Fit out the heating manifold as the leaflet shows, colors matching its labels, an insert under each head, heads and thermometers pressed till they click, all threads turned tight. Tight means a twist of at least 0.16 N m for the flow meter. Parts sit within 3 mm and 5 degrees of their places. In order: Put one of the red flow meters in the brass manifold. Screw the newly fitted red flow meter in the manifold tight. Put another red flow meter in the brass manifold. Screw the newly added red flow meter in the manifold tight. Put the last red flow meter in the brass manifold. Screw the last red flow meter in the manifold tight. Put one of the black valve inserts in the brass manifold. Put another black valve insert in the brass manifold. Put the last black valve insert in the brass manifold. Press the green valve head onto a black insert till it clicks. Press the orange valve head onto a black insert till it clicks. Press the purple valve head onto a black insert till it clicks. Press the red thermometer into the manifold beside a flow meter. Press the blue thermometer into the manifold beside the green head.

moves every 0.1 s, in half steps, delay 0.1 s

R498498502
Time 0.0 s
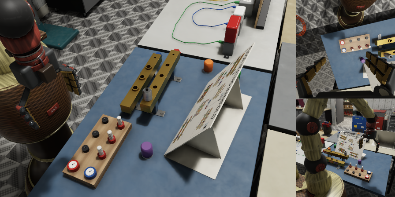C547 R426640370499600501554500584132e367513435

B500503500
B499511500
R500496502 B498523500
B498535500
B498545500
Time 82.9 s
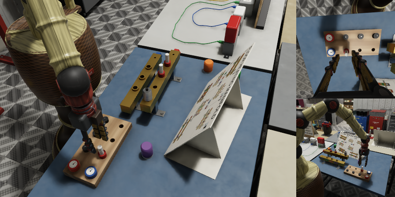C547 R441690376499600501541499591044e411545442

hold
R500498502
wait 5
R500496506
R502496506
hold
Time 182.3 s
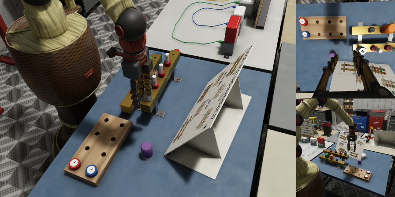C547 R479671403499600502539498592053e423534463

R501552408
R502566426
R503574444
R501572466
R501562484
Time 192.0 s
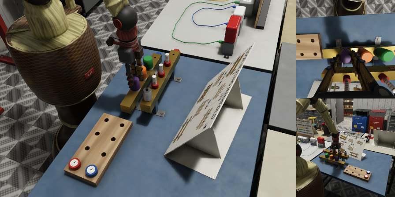C547 R470690448499600501540500592040e423533479

R498496500
hold
hold
hold
R498496500500500500514
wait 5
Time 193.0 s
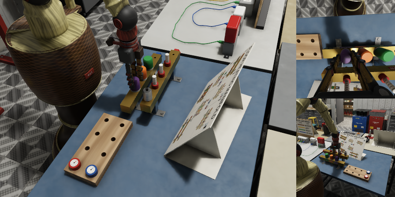C547 R470690448499600501540500592042e423533479

R496498500
hold
R496494500
R496480498
R494462496
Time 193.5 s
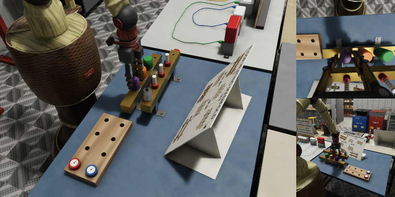C547 R470690448499600501539500592054e423532479

R489446487
R480442474
R468456449
R454480430
R443502415
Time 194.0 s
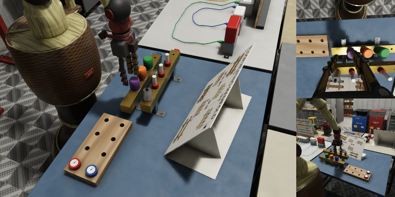C547 R465679441499600501539500592054e416527481

R439512407
R438516405
R436516404
R435516406
R437516407
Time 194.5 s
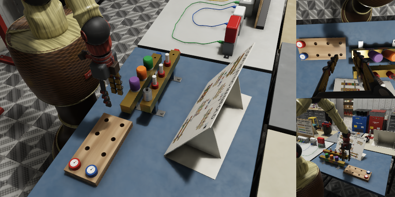C547 R450682417500600502540498592054e411530469

R437516407
R437516407
R437518407
R437520407496502502500
R439524409
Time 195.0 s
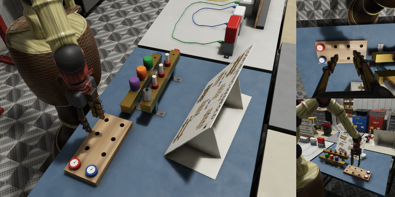C547 R435687393500600502540498592054e406536454

R441526411
R445528417
R450532426
R460532445
R475530464
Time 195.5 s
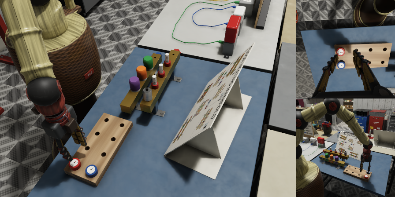C547 R421695372500600502540499592054e401546439

R487524483
R496518496
R500508502
R500502502
hold
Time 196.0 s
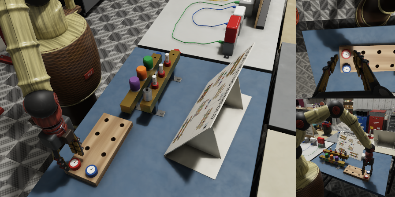C547 R419700368499600501540500592054e400551434

hold
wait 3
R502496504
R502496506
hold
hold
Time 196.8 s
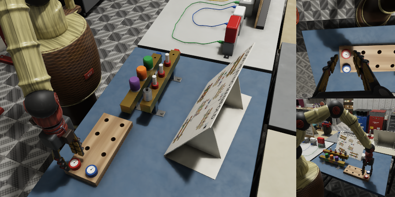C547 R419700368499600500540500592054e400551434

R500498504
R500510504
R500524506
R500530506
R500524504
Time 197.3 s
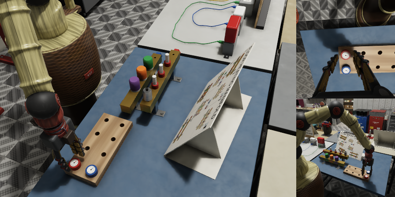C547 R419703369499600501540500592054e401553433

R500512504500500500500
hold
hold
hold
hold
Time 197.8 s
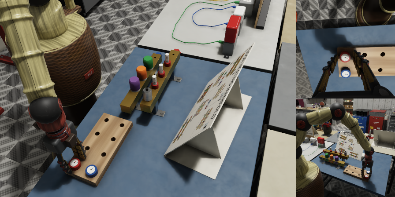C547 R419707369499600501540500592054e401555431

R498498502500500500460
R498496502500502500460
R500496502500502500460
R500496502500500500500
R500496502500500500460
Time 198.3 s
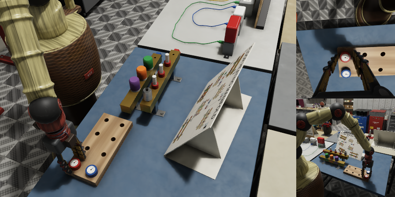C547 R419707369499600501541499591050e401555431

R500496502500500500460
R500496504500500500461
hold
hold
hold
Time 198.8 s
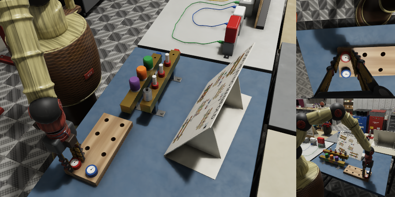C547 R419707369499600501541499591038e401555431

R500494502
R500478502
R500460506
R507442517
R517434534
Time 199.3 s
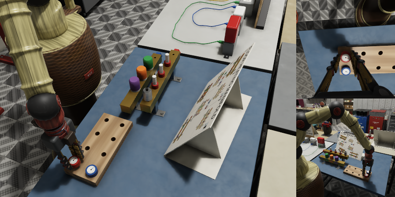C547 R419702369499600501541500591037e401553433

R533434559
R548442580
R556452595
R560456599
R562462599502498498500
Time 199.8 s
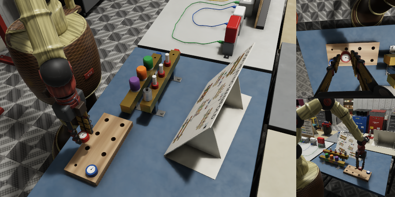C547 R430688387499600500541500591037e403540448

R564466600
R564468600
R566470600
R568472598
R570474598
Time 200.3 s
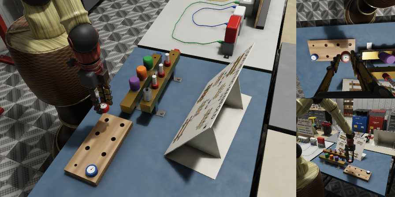C547 R444681409499600500540500592037e408530465

R570474598
R570474598502498498500
R570476596
R572476596
R575478594
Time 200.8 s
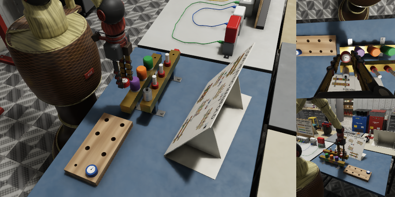C547 R464674436499600500540501592037e412526479

R577478593
R577482593
R577482593504498498500
R577486591
R579488589
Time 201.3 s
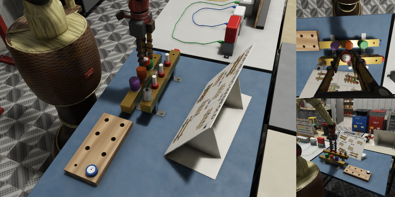C547 R484670460498600500539501592037e418524490

R581492589
R581498589
R579508585
R574520578
R555530559
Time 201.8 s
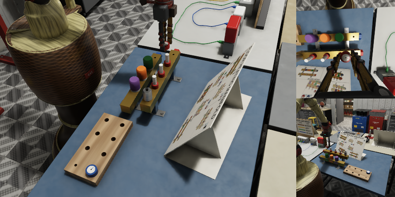C547 R504670482498600500539501592037e429528498

R535536539
R517534517
R505526506
R500512500
hold
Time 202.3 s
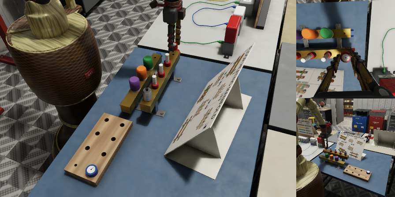C547 R511679489499600501539500592037e439534500

R498498500
hold
hold
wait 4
R496496496
hold
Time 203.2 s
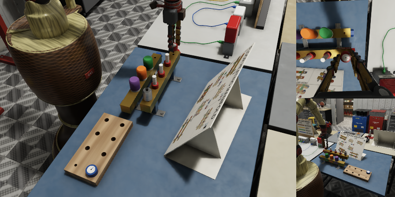C547 R511679489499600501539499592037e439534500

hold
R496496500
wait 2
R498500498
R500506498
R500508498
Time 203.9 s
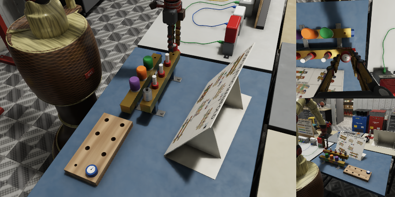C547 R511679488499600501539499592037e439534500

R498508500
R496508500
R496508500
R496508500
R498508500
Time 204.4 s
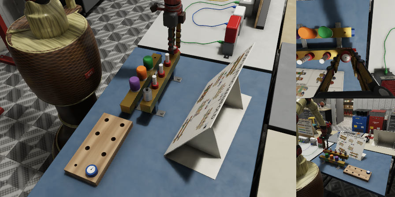C547 R511682488499600501539499592037e441536499

R498510500
R498510500
R498508500
hold
hold
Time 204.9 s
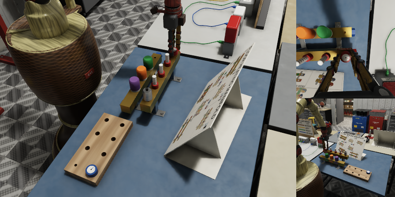C547 R511685488499600501539500592037e442537499

R498508500
R498518500
R498522500
R498522500
R498514500
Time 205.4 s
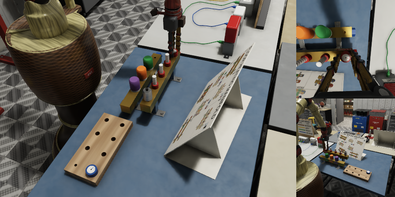C547 R511687488499600501539500592037e444538499

hold
R498508500
R498504500
hold
hold
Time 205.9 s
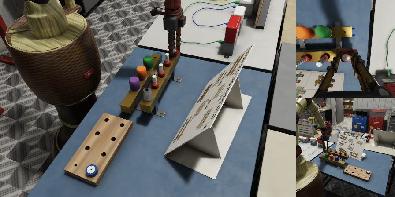C547 R511687488499600501539500592037e444538499

R498498500
R498494500
hold
hold
R498494500500500498516
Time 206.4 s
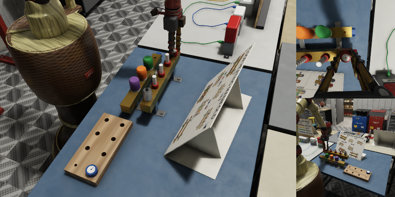C547 R511686488499600501539500592037e443538499

hold
hold
hold
R496494500
hold
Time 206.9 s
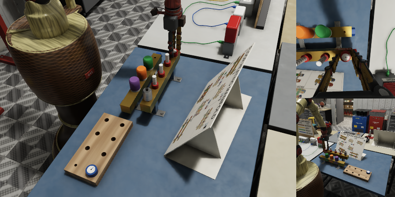C547 R512686488499600501539499592050e443538499

hold
hold
R496488498
R496472498
R493444493
R485418485
